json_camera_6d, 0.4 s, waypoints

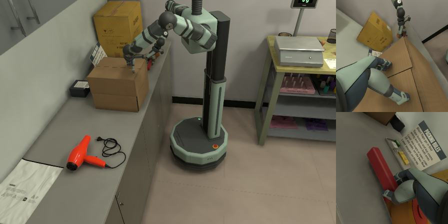R -147 -407 2155, 3 78 63, -98 14 -13, 15, tips 15 25 104, 18 55 105, 2 50 105, -10 47 102. L -228 -284 1642, 3 74 67, 24 65 -72, 81, tips 13 8 102, 18 -89 104, 4 -90 105, -10 -90 102. Base. Camera 1895, -4 -76 -64
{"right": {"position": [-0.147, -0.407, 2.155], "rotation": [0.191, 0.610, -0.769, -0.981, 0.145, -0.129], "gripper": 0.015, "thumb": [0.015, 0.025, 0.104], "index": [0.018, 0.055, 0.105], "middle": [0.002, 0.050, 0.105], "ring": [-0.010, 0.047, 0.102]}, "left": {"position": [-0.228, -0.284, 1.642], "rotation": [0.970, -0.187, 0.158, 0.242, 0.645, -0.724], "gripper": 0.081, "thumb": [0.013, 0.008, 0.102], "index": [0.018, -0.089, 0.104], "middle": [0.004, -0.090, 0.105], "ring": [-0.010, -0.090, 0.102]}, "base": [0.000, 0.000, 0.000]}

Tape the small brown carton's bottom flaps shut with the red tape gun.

{"right": {"position": [-0.155, -0.429, 2.101], "rotation": [0.175, 0.455, -0.873, -0.976, -0.036, -0.214], "gripper": 0.000, "thumb": [0.017, 0.070, 0.074], "index": [0.016, 0.026, 0.090], "middle": [0.004, 0.033, 0.096], "ring": [-0.009, 0.042, 0.099]}, "left": {"position": [-0.228, -0.281, 1.644], "rotation": [0.969, -0.191, 0.157, 0.245, 0.646, -0.723], "gripper": 0.081, "thumb": [0.014, 0.007, 0.103], "index": [0.018, -0.089, 0.104], "middle": [0.004, -0.089, 0.106], "ring": [-0.010, -0.090, 0.102]}, "base": [0.000, 0.000, 0.000]}
